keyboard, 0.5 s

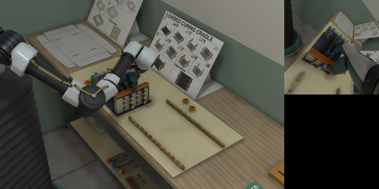R -52 1022 1442, 2 100 -3, -58 4 81, 15, tips 15 30 124, 24 60 125, 6 59 125, -10 43 56, -22 41 51. Base. Camera 1138, 0 59 81, 100 0 0

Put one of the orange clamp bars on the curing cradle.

> f6 s1 i2 j1 x15
